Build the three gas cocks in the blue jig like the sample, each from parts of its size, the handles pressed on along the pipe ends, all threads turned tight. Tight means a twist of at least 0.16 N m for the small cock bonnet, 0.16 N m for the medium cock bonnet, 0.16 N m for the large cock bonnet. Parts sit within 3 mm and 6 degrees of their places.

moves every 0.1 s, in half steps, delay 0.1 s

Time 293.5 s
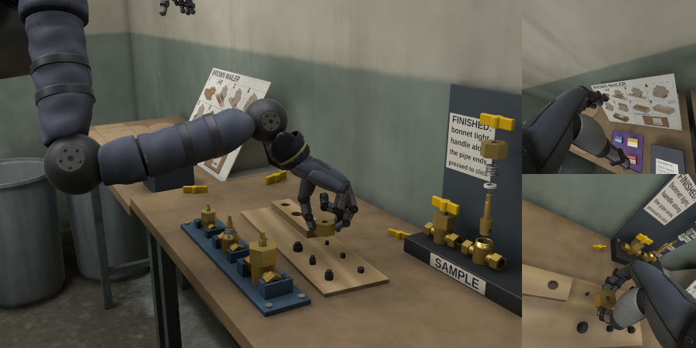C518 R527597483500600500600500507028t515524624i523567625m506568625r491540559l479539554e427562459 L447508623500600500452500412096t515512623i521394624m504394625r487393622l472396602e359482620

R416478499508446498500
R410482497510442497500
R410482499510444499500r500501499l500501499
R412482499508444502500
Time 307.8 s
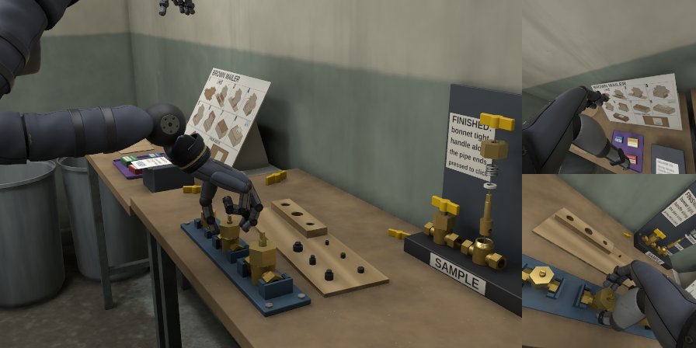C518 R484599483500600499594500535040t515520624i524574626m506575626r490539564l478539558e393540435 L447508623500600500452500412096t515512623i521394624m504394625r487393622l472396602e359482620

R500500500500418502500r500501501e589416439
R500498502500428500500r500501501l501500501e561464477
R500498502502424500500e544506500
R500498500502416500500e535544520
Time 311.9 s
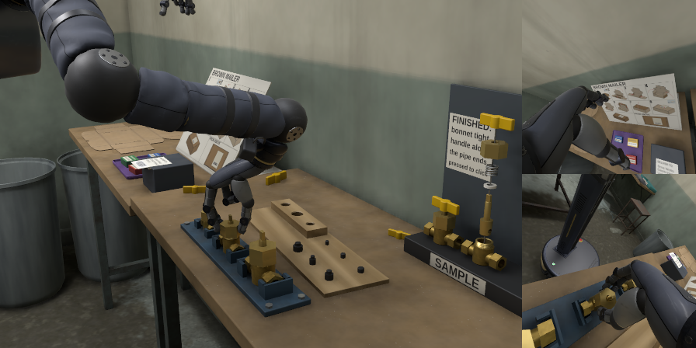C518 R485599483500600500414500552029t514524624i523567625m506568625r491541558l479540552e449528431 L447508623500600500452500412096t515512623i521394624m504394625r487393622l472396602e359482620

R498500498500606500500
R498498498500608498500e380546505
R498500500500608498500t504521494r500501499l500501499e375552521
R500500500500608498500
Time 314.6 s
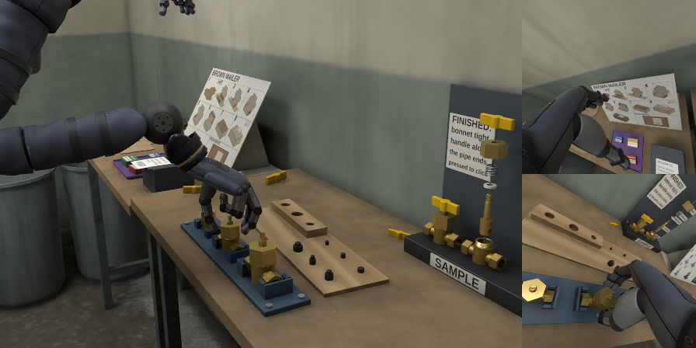C518 R484599482500600500600500505040t515520624i524574626m506574626r490541559l478541552e384555456 L447508623500600500452500412096t515512623i521394624m504394625r487393622l472396602e359482620

R500500498500426500500r500500504l500499504e554406361
R500500496500412500500l500500503
R500500498502408500500r500500502e603374380
R498500500502412502500e609388412
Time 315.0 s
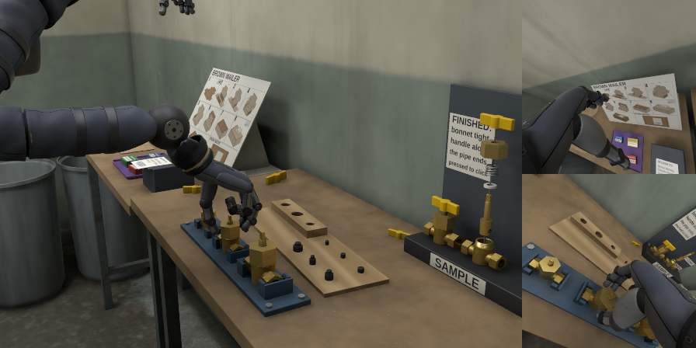C518 R484599482500600499590500543040t515519624i524575626m506574626r490540564l479539558e396537431 L447508623500600500452500412096t515512623i521394624m504394625r487393622l472396602e359482620

R500500500500418500500e588438457
R502500500500420500500e554496493
R502498500502414500500e539546522
R500496500502402500500e542572540
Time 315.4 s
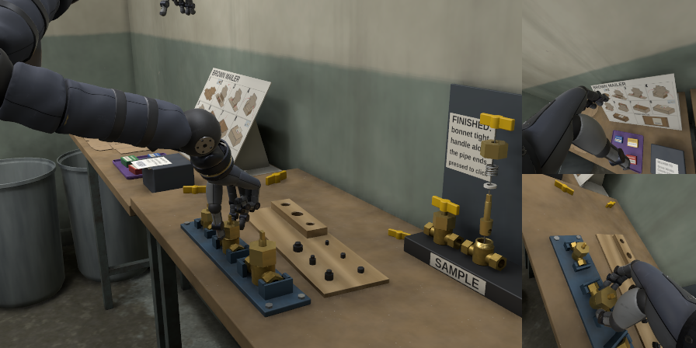C518 R484599482500600499546501589040t515519624i524575626m506574626r490540566l479539559e414523421 L447508623500600500452500412096t515512623i521394624m504394625r487393622l472396602e359482620

R498498500500396500500e557572545
R500500502500396500500e582536531
R502500502500396500500
R502500500498396500500
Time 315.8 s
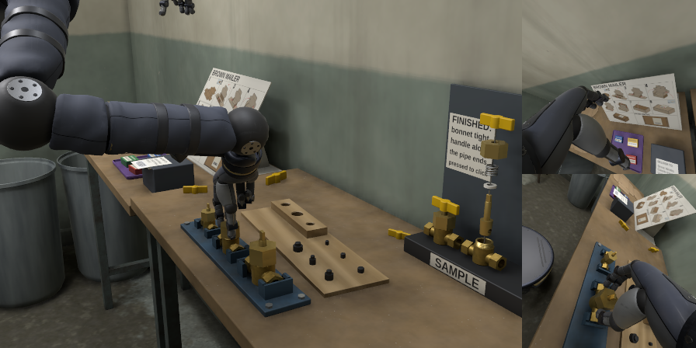C518 R484599482501600500466500594040t515519624i524575626m506574626r490540566l479539559e426536428 L447508623500600500452500412096t515512623i521394624m504394625r487393622l472396602e359482620

R500500498498396500500
R500500498498398502500
R500498500500398500500e591458521
R500498500500402500500
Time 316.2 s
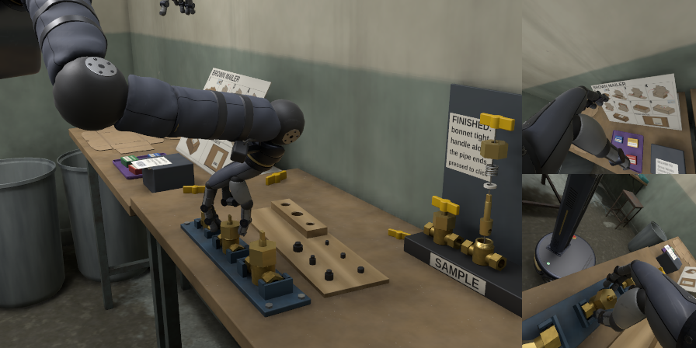C518 R484599482500600500410500543040t515519624i524575626m506574626r490540566l479539559e448529432 L447508623500600500452500412096t515512623i521394624m504394625r487393622l472396602e359482620

R498500500500436500500
hold
R500500500500498500500
hold
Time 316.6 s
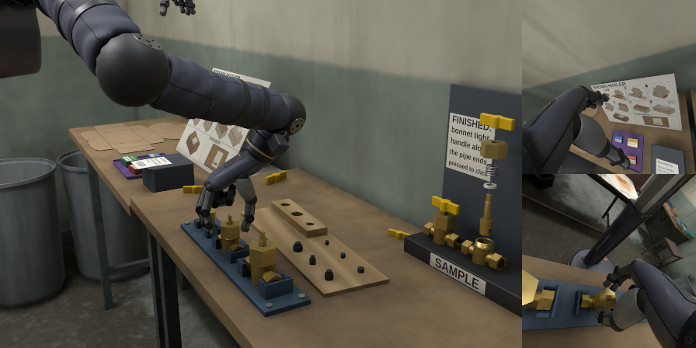C518 R484599482500600500400500496040t515519624i524575626m506574626r490540566l479539559e459524435 L447508624500600500452500412096t515512623i521394624m504394625r487393622l472396602e359482620

Rt500503501i500496500m500496500
Rt500504501i500494500m500494500
Rt500505500m500494500
Rt500506500i500494500m500494500
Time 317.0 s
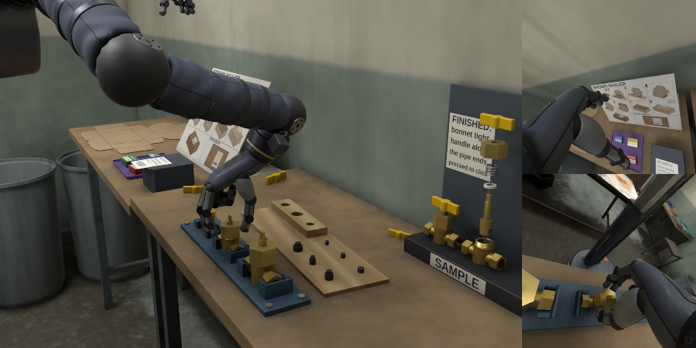C518 R484599482500600500400500496035t515521625i524571626m506571626r490540566l479539559e459524435 L447508623500600500452500412096t515512623i521394624m504394625r487393622l472396602e359482620

Rt500502499i500499499m500499499
Rt500509498i499496499m500496498r500500499
Rt501518496i499492498m500492497r500500497l500500498
Rt502523493i499489497m500489496l501500497
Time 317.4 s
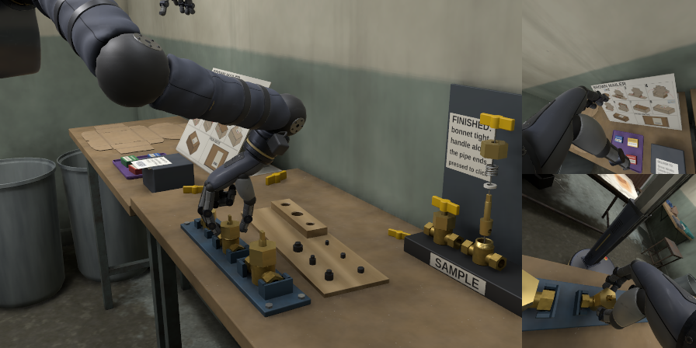C518 R484599482500600500400500496031t515523625i524569625m506569625r490540566l479539559e459524435 L447508623500600500452500412096t515512623i521394624m504394625r487393622l472396602e359482620

R498498500500504500500r500500497
R498498500500538500500t502522493i499489497m500489496r500500497l501501497
R498498500500580500500e447522479
R498498498500600500500r500500497l500500498
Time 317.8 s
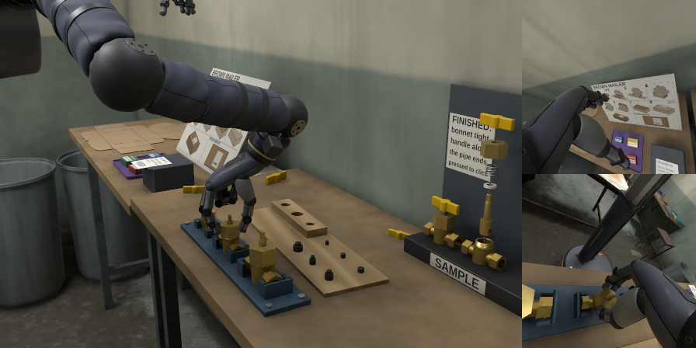C518 R485599482500600500401500516028t515525624i524568625m507568625r491540561l479540555e456525434 L447508623500600500452500412096t515512623i521394624m504394625r487393622l472396602e359482620

R498498498500604500500r500500497l500500498
R498498498500604500500
R498500498500604500500
R498500500500604498500t504522494m499488496r499501498l500501498e382548507
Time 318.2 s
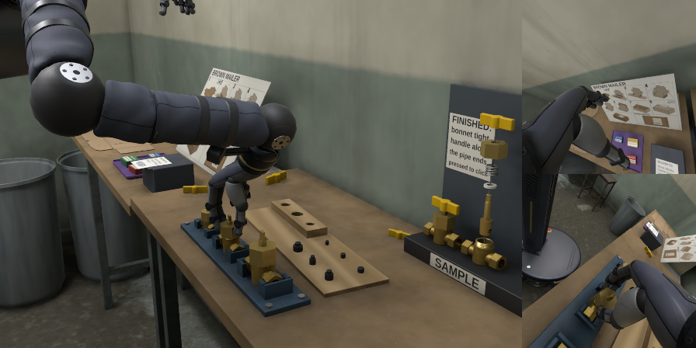C518 R484599482500600500434500575028t514525624i524568625m507569625r491540558l479540553e439532429 L447508623500600500452500412096t515512623i521394624m504394625r487393622l472396602e359482620

R498498498500604498500
R498498498500604500500e383540525
R500500498498604500500i498489497r500502499l500501499
R500500498498606498500e398522534
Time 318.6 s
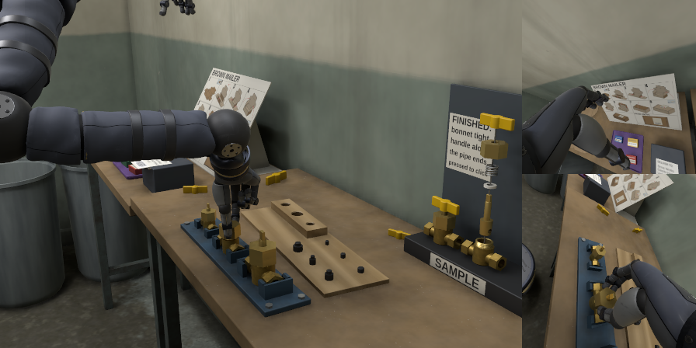C518 R484599482499600500516500599028t515525624i524568625m506569625r490541557l478541551e414541431 L447508623500600500452500412096t515512623i521394624m504394625r487393622l472396602e359482620

R498500498500604498500
R498498498500604498500
R498500498498606500500e424542580
R498500498498606500500e446532569
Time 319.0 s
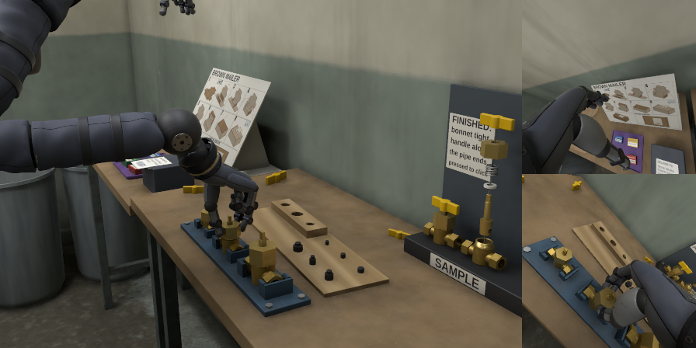C518 R484599482500600501581500559028t516526624i524569625m506569626r490543556l478542551e393548442 L447508623500600500452500412096t515512623i521394624m504394625r487393622l472396602e359482620

R496500498498600500500e465528562
R498498498498564500500e484522543
R498498500498524500500
hold
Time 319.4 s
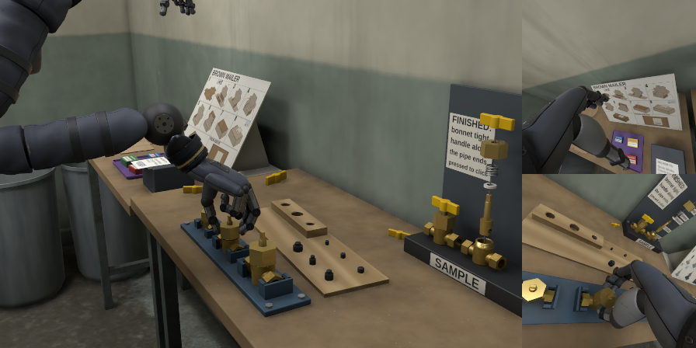C518 R485599482500600500600500505028t516526624i524569625m506569626r490543556l478542551e384554454 L447508624500600500452500412096t515512623i521394624m504394625r487393622l472396602e359482620

hold
Rt502517496i499490498m499490497
Rt501506499i499496499m500496499
R498498498500500500500t500499500i500501500m500501500
Rt500498500i500502500m500502500
Rt500497500i500503500m500503500
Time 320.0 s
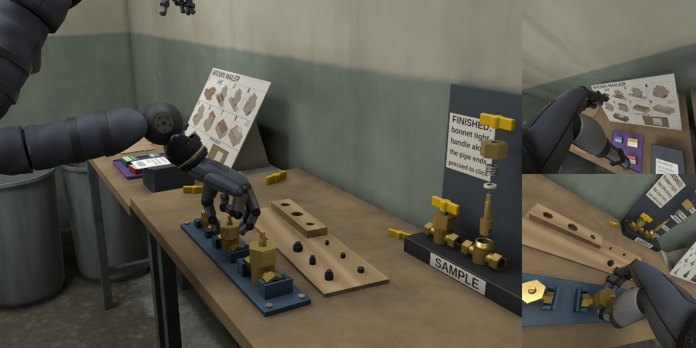C518 R484599482500600501600500504030t516524625i524570625m506570626r490543556l478542551e384554455 L447508623500600500452500412096t515512623i521394624m504394625r487393622l472396602e359482620

Rt500496500i500504500m500504500
Rt500496500i500504500m500504500r500498503l500499501
Rt499497500i500502500r500498506l501498505
Rm500501499r500498506l500499504
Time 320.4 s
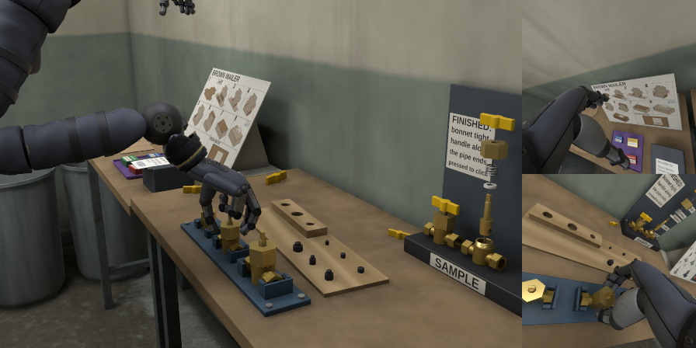C518 R484599482500600500600500504039t516521625i524575625m506574626r490542556l478541551e384554455 L447508623500600500452500412096t515512623i521394624m504394625r487393622l472396602e359482620

Rr500500503l500499503
R500500500500496500500r500500502l501498503e503492486
R500500500500466500500r500500502l501498503e525450414
R500500500500434500500
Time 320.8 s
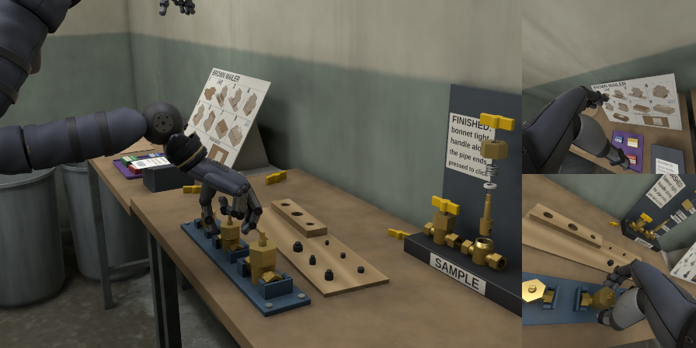C518 R484599482500600500600500505041t515519625i524575625m506575625r490540562l478539556e384553454 L447508623500600500452500412096t515512623i521394624m504394625r487393622l472396602e359482620

R500500498500416500500m500499500r500500502
R500500500500408500500r500500502l500501501e601374374
R500502500500410502500e611382404
R500500500502418502500l500501501e587428449
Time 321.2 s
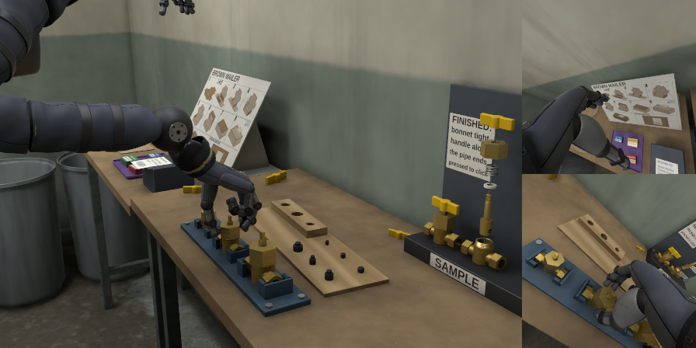C518 R484599482500600499586500552041t515519625i524575625m506575625r490540564l479538558e401531426 L447508623500600500452500412096t515512623i521394624m504394625r487393622l472396602e359482620

R502498502502426500500l500500501e557480485
R500498502502422500500e537526510
R500498500500410500500e538560530
R500498500502400500500e549576545
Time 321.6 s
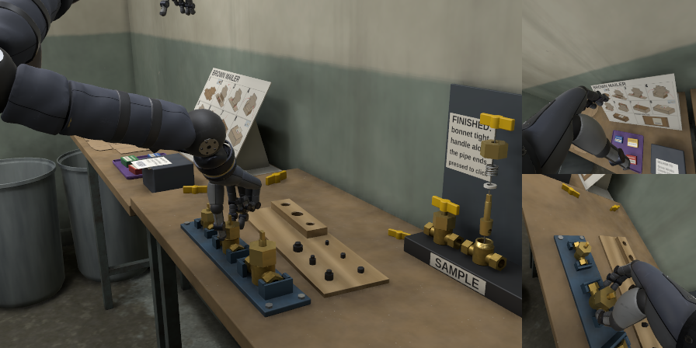C518 R484599482500600499541501591041t515519625i524575625m506574625r490540566l479539559e415525421 L447508623500600500452500412096t515512623i521394624m504394625r487393622l472396602e359482620

R500500500502396500500e568556540
R502500502500396500500
R502500500498396500500
R500500500498396500500
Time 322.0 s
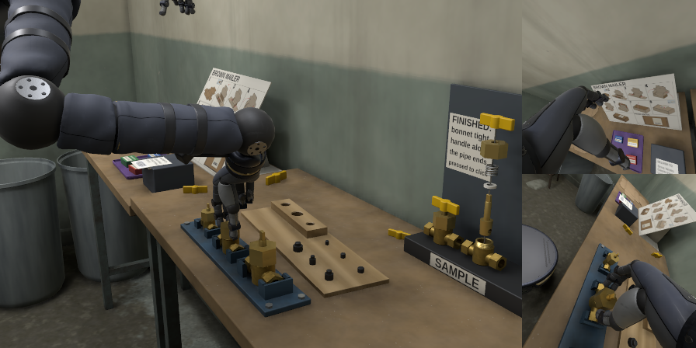C518 R484599482500600501459500591041t515519625i524575625m506574625r490540566l479539559e429535428 L447508623500600500452500412096t515512623i521394624m504394625r487393622l472396602e359482620

R500500500498396500500
R500500500498396500500
R500500500500398500500e587456521
R500498500500418500500
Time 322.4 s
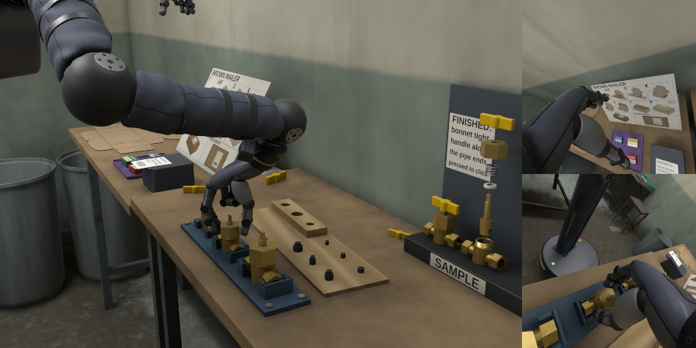C518 R485599482500600500406501535041t515519625i524575625m506574625r490540566l479539559e450528432 L447508623500600500452500412096t515512623i521394624m504394625r487393622l472396602e359482620

R498498498500458502500
hold
R500500500500500500500
R500500500
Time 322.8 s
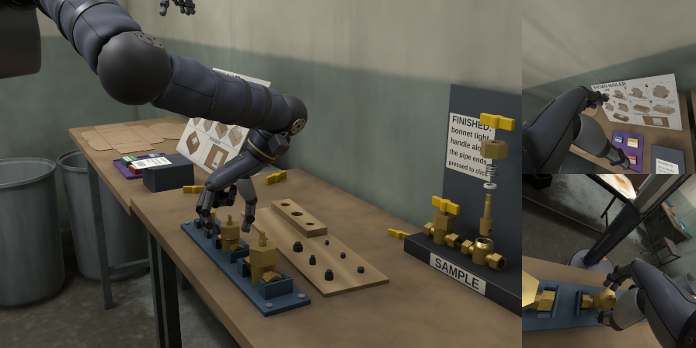C518 R485599482500600500400500497041t515519625i524575625m506574625r490540566l479539559e459523435 L447508624500600500452500412096t515512623i521394624m504394625r487393622l472396602e359482620

Re494508500
Re484524503
Re478536507
Re482530507
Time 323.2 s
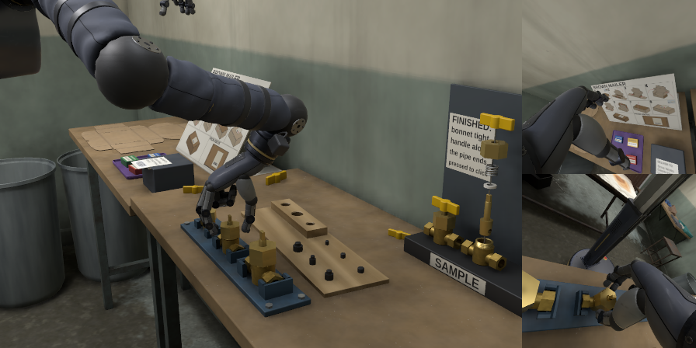C518 R485599482500600500400500497041t515519625i524575625m506574625r490540566l479539559e458525435 L447508623500600500452500412096t515512623i521394624m504394625r487393622l472396602e359482620

hold
hold
hold
Rt500506500i500495500m500495500
hold
